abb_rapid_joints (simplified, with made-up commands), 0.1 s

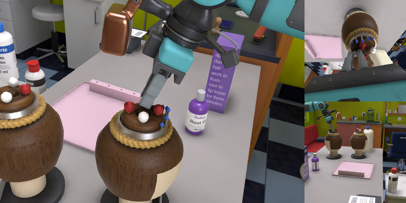R joints 25 -11 92 6 79 -19, 561 -208 269, 34 -4 -94, 11 99 0, 16. Camera 603 240 549, -9 -84 -54, -99 6 8
MoveAbsJ [25.2,-11.0,92.4,6.4,79.2,-19.0], v10, fine, tool0;
g_MoveTo 16.5;

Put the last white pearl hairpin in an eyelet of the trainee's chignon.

MoveAbsJ [25.1,-10.9,92.5,6.4,79.2,-18.9], v10, fine, tool0;
g_MoveTo 14.1;
